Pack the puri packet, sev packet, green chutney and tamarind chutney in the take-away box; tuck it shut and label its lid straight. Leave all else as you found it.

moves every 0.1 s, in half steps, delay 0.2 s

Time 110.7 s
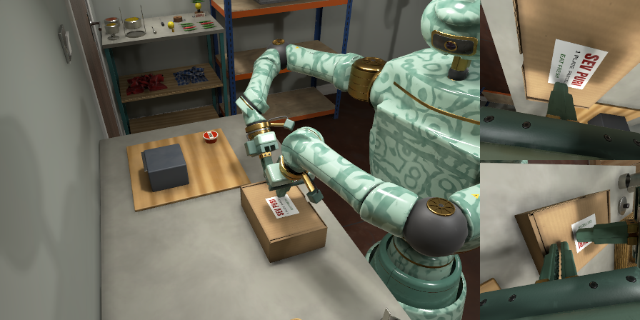C536 R515661445520577439524436427006e529610547 L522662436484591539405497469000e573611356

L504506492
L505504483
L510504464
L515504448
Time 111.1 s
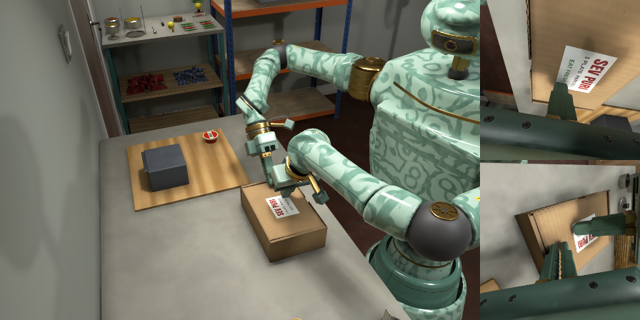C536 R515661445520576439524436427005e528610547 L524663436484590540405496469000e574612354

L516504441
L516502445
L508496463
L494490483
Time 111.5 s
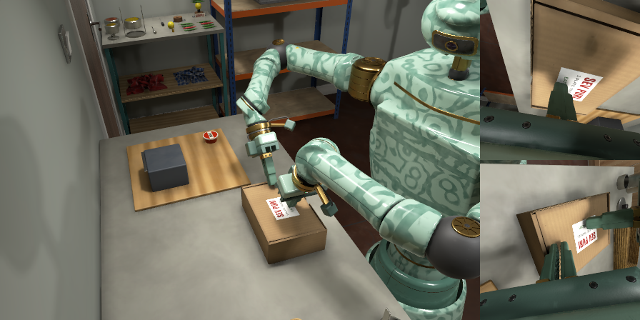C536 R516661445520576438524435428004e528610547 L527663426483590540405496469000e578612346

L462492489
L439500484
L455506487
L482510498
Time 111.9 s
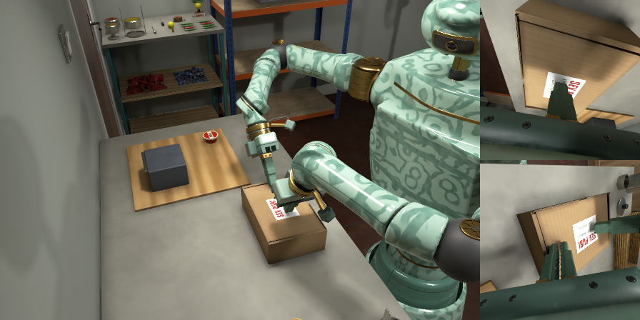C536 R516661445520576438524435428005e528610547 L523661421484590540405497469000e579611344

L496506508
L495504517
L489504534
L486504550
